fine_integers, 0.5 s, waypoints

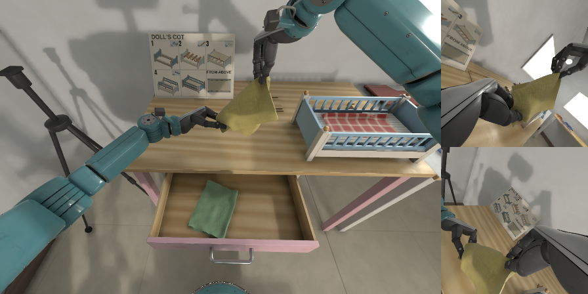R 598 -102 1096, 0 5 -100, 95 30 1, 0, tips 15 37 125, 21 51 126, 3 51 125. L 578 -10 953, -39 -92 -7, -92 39 0, 0, tips 13 -41 125, 22 -48 125, 4 -49 126. Base. Head 0 49. Camera 165 0 1313, 66 0 -75, 0 -100 0
59821,-10219,109617,-18335,-25073,-611,0,1517,3656,12466,2101,5054,12564,350,5107,12495,57783,-958,95260,9468,-14307,8799,0,1319,-4114,12451,2191,-4763,12482,359,-4853,12643,0,0,0,-7,8487

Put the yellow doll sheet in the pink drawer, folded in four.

60101,-9704,109106,-18338,-25069,-609,0,1845,6610,11152,1870,3108,11622,442,4228,11988,58669,2334,98734,10883,-15757,8300,0,2033,-7764,10491,1725,-2384,11141,515,-3398,11825,26,59,3,-12,8485
